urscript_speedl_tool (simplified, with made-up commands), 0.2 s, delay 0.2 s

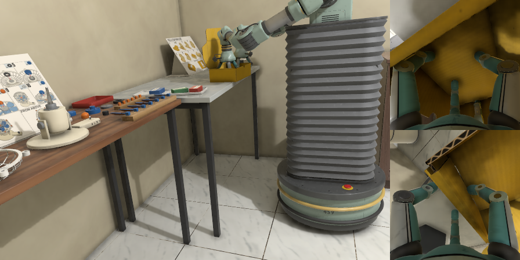R 267 248 1939, -4 100 7, -100 -4 -2, 68, tips 0 -46 147, 30 17 146, -39 23 146. L 172 251 1771, 1 100 0, -89 1 46, 83, tips 0 50 147, 43 -26 146, -41 -24 146. Base. Camera 1029, -3 30 95, 100 10 0

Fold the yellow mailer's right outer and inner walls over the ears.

right: speedl(in_tool([0.002, 0.000, 0.000, 0.00, 0.00, 0.00]), a=5)
right: rq_move(125)
right: set_thumb([0.000, -0.019, 0.001])
right: set_index([0.031, 0.019, 0.008])
right: set_middle([-0.011, 0.006, 0.005])
left: speedl(in_tool([0.000, 0.000, 0.000, 0.00, 0.00, 0.00]), a=5)
left: rq_move(88)
left: set_thumb([0.000, 0.000, 0.000])
left: set_index([0.000, 0.000, 0.000])
left: set_middle([-0.005, 0.000, 0.000])
set_base([0.000, 0.000, 0.00])
